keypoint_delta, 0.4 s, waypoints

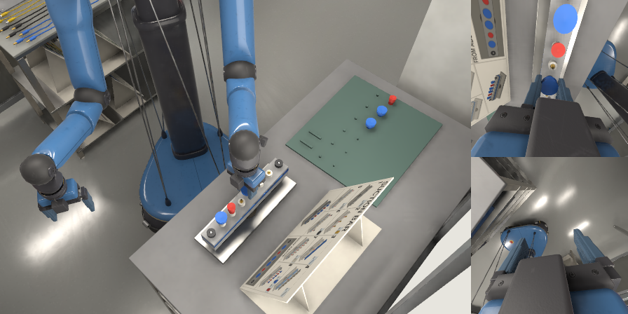R -500 1063 516, 0 100 0, -96 0 -27, 94. L -10 1054 567, 1 100 1, -74 0 67, 32. Base. Camera 1207, -3 84 54, 100 4 0

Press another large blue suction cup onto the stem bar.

R500500500 L484508490523500477476500519 B500500500
